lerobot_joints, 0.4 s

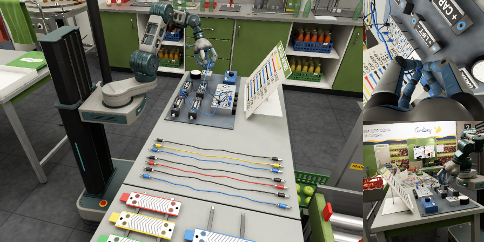R joints -41 -28 32 87 73 58 -82, 492 331 982, 37 -45 -81, 17 89 -42, 11, tips 0 -19 157, 13 0 154, 0 11 153, -19 0 156. Torso joints 564. Base. Camera 572 -1043 1584, -14 80 -59, 99 17 -1
{"j1.pos": -41.0, "j2.pos": -27.7, "j3.pos": 32.5, "j4.pos": 87.1, "j5.pos": 73.0, "j6.pos": 57.8, "j7.pos": -81.5, "grip.pos": 7, "thumb_x.pos": 0.0, "thumb_y.pos": -19.1, "thumb_z.pos": 156.6, "index_x.pos": 12.7, "index_y.pos": 0.0, "index_z.pos": 153.9, "middle_x.pos": 0.0, "middle_y.pos": 10.8, "middle_z.pos": 153.3, "ring_x.pos": -19.3, "ring_y.pos": 0.0, "ring_z.pos": 155.6, "t1.pos": 564.4, "forward.pos": 0.0, "left.pos": 0.0, "turn_left.pos": 0.0}

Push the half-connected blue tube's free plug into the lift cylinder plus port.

{"j1.pos": -39.3, "j2.pos": -30.6, "j3.pos": 30.1, "j4.pos": 92.0, "j5.pos": 70.0, "j6.pos": 57.6, "j7.pos": -76.6, "grip.pos": 0, "thumb_x.pos": 0.0, "thumb_y.pos": -14.3, "thumb_z.pos": 154.4, "index_x.pos": 11.5, "index_y.pos": 0.0, "index_z.pos": 153.2, "middle_x.pos": 0.0, "middle_y.pos": 9.8, "middle_z.pos": 152.7, "ring_x.pos": -13.2, "ring_y.pos": 0.0, "ring_z.pos": 152.7, "t1.pos": 564.4, "forward.pos": 0.1, "left.pos": 0.0, "turn_left.pos": 0.0}
